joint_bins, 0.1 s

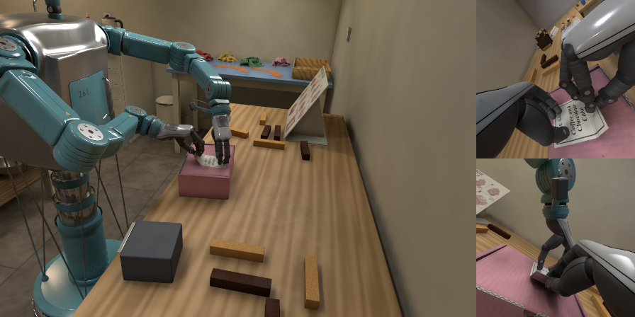R joints 66 25 -98 117 -14 -90 107, 493 -30 111, 54 16 -83, 84 -11 53, 0, tips 15 38 124, 21 48 125, 4 53 123. L joints 87 14 -97 68 94 -41 -15, 565 -25 94, 0 0 -100, -42 91 -1, 27, tips 15 -25 124, 21 -67 125, 4 -67 125. Torso joints 322. Base. Camera 722 -946 576, -9 88 -46, 99 13 5

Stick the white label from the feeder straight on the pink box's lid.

128 128 128 128 128 128 128 0 128 126 128 128 128 128 128 128 128 128 128 128 128 128 128 128 60 128 125 127 128 130 127 128 129 127 128 128 128 128
